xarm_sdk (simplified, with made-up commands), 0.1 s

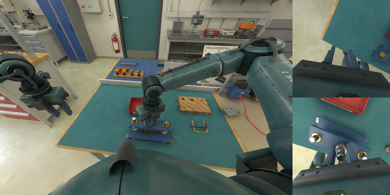R 350 -75 108, 0 0 -100, 33 -95 0, 35. L 410 289 181, 1 0 -100, 0 -100 0, 38. Base. Head -10 45. Camera 109 -14 518, 70 -12 -71, -17 -99 0
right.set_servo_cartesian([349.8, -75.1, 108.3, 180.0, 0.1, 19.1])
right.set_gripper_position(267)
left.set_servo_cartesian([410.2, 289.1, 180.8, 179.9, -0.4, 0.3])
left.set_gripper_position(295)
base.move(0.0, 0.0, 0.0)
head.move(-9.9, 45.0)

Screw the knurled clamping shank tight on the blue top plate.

right.set_servo_cartesian([350.9, -74.4, 108.4, 180.2, 0.0, -9.5])
right.set_gripper_position(0)
left.set_servo_cartesian([410.2, 289.1, 181.6, 179.8, -0.4, 0.3])
